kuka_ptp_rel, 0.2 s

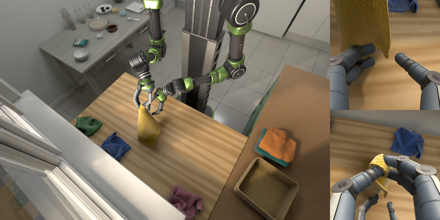R joints -20 -5 131 32 -83 86, 509 -26 1079, 70 10 -71, 24 -97 10, 0, tips 0 -6 142, 12 6 144, -12 6 144. L joints -40 -20 111 27 -33 87, 435 -36 916, 77 -12 -62, -15 -99 1, 30, tips 0 24 145, 12 -23 146, -12 -23 147. Torso joints 708. Base. Camera 820 407 1833, -40 -35 -85, -57 82 -7

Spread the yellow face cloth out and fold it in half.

L: PTP_REL {A1 0.82, A2 1.10, A3 -1.73, A4 1.59, A5 0.18, A6 -1.88}
L: GRIP(29.9)
